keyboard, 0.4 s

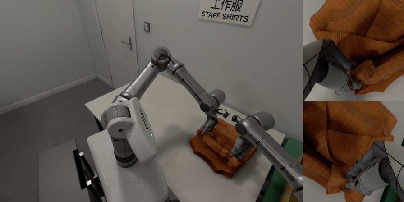R 394 680 406, -50 79 -34, 65 61 45, 0, tips 17 41 135, 26 55 136, 6 54 136, -12 52 131. L 292 687 547, -49 80 -35, -65 -61 -46, 1, tips 17 -39 135, 26 -55 136, 8 -57 136, -12 -54 132. Base. Camera 792, -1 63 78, 100 2 0

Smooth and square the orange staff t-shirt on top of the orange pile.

R> a4 r2 s2 l1 z74 thumb -11 -75 16 index 5 62 8 middle 0 51 4 ring 0 37 0 L> a4 r3 s2 z71 thumb -11 76 16 index 5 -58 9 middle 0 -49 5 ring 1 -36 -1
